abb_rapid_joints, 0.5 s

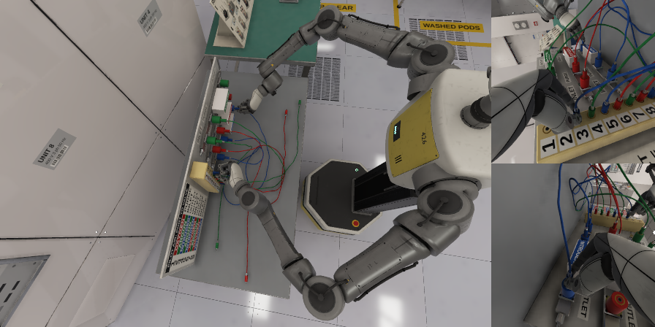R joints 67 53 -105 65 -126 -24 147, 760 -259 830, 87 1 -50, -1 100 0, 0, tips 17 39 134, 17 61 136, 7 49 68, -11 47 60. L joints 58 59 -78 99 4 -12 5, 760 160 1004, 87 0 -50, 0 100 0, 0, tips 17 -40 133, 18 -62 134, 7 -49 68, -11 -47 60. Torso joints 766. Base. Camera 546 369 1877, 12 -29 -95, -98 -16 -7
T_ROB_R: MoveAbsJ [67.3,52.7,-104.9,64.9,-125.6,-24.0,146.9], vmax, fine, tool0;
T_ROB_R: g_MoveTo 0.1;
T_ROB_R: Set_thumb [16.6,38.9,133.9];
T_ROB_R: Set_index [17.3,61.2,135.9];
T_ROB_R: Set_middle [7.1,49.2,68.0];
T_ROB_R: Set_ring [-10.6,46.5,60.4];
T_ROB_L: MoveAbsJ [58.1,58.8,-77.7,99.0,4.4,-12.4,4.9], vmax, fine, tool0;
T_ROB_L: g_MoveTo 0.0;
T_ROB_L: Set_thumb [16.9,-40.0,133.1];
T_ROB_L: Set_index [17.7,-62.4,134.5];
T_ROB_L: Set_middle [7.3,-48.7,67.8];
T_ROB_L: Set_ring [-10.9,-47.1,60.3];
Set_torso [765.6];
Set_base [0.0,0.0,0.0];

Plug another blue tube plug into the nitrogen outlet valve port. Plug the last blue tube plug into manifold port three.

T_ROB_R: MoveAbsJ [67.7,50.6,-106.2,61.2,-126.7,-25.4,149.6], vmax, fine, tool0;
T_ROB_R: g_MoveTo 0.0;
T_ROB_R: Set_thumb [20.6,72.0,118.5];
T_ROB_R: Set_index [24.3,26.2,117.4];
T_ROB_R: Set_middle [7.1,48.7,67.4];
T_ROB_R: Set_ring [-10.5,46.0,60.2];
T_ROB_L: MoveAbsJ [58.3,57.7,-77.9,96.2,4.9,-10.9,4.4], vmax, fine, tool0;
T_ROB_L: Set_thumb [22.4,-69.4,119.2];
T_ROB_L: Set_index [23.3,-32.2,118.9];
T_ROB_L: Set_middle [7.3,-48.3,68.3];
T_ROB_L: Set_ring [-10.9,-47.2,60.3];
Set_base [-0.2,0.0,0.0];
